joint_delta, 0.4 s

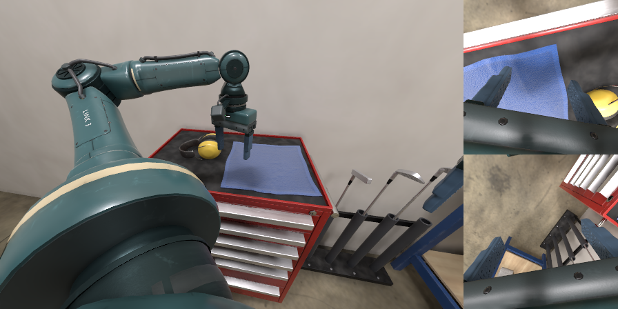R joints 121 19 -91 92 -61 98 -105, 403 -32 1158, 0 0 -100, 0 100 0, 110. L joints 17 111 2 122 117 -96 50, 303 384 1105, 0 0 -100, -34 94 0, 80. Torso joints 388. Camera 80 73 1337, 48 69 -54, 82 -57 0

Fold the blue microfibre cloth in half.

R500511501510501503500500 L622508323551470548658484
